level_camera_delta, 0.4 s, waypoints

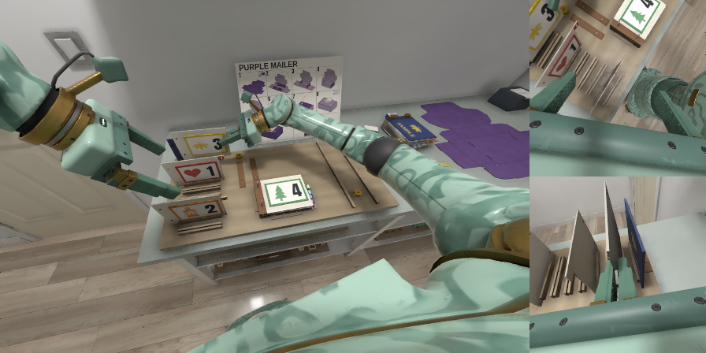R -132 369 443, -90 42 -13, -16 -4 99, 4. L -183 239 210, 40 88 24, 51 0 -86, 110. Base. Head -21 51. Camera 505, 0 78 63, 100 0 0

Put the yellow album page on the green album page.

R591461517500500501496 L500500500 B500500500
